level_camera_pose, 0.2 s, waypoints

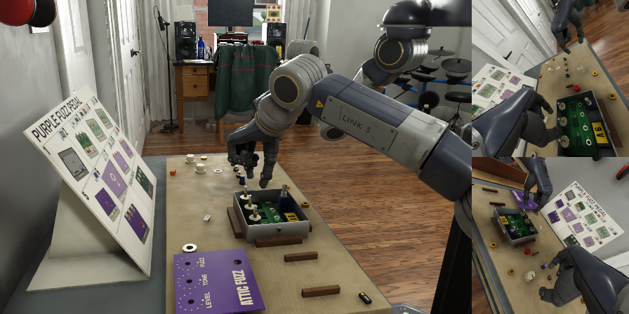R 95 272 903, -1 100 -2, -78 -2 -63, 25, tips 15 19 124, 15 75 125, 6 43 74, -10 40 66, -22 39 59. L 43 279 659, -1 100 4, 53 4 -85, 15, tips 15 -26 124, 16 -69 125, 7 -43 74, -10 -40 66, -22 -39 60. Base. Camera 405, 0 34 94, 100 -1 0
R524568476499600498422498437025t500500500i500500500m500500500r500500500l500500500 L511570415499600504553504415015t500500500i500500500m500500500r500500500l500500500 B500500500

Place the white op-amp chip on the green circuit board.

R517568465499600498430498429018t500505500i500495500 L519567406498600504565504424015
